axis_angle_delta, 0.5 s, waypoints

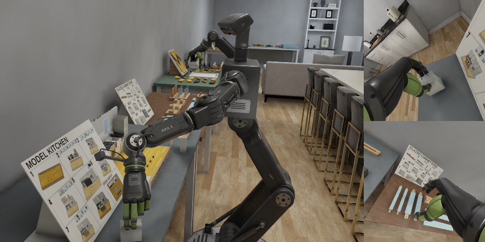R 300 -496 319, 1 -1 -100, 98 -17 1, 68, tips 15 5 125, 24 88 126, 6 88 125, -10 40 66, -22 39 59. L 297 840 43, -2 5 -100, 31 -95 -5, 27, tips 15 -26 124, 24 -68 125, 6 -68 125, -10 -42 57, -21 -41 52. Base. Camera 32 1686 598, 14 -95 -28, -99 -16 4

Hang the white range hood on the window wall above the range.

right position: 0.0 0.0 0.0; gripper: 6.8; thumb: 0.0 0.0 0.0; middle: 0.0 0.0 0.0; ring: 0.0 0.0 0.0; little: 0.0 0.0 0.0
left position: 0.3 -0.5 8.5; rotation: 0.02 0.01 -1.00 1.0; gripper: 1.2; thumb: 0.2 -2.1 -0.6; index: -0.1 1.0 -0.3; middle: -0.1 1.0 -0.3; ring: 0.0 0.0 -0.1; little: 0.0 -0.1 -0.1
base: 0.0 0.0 0.0
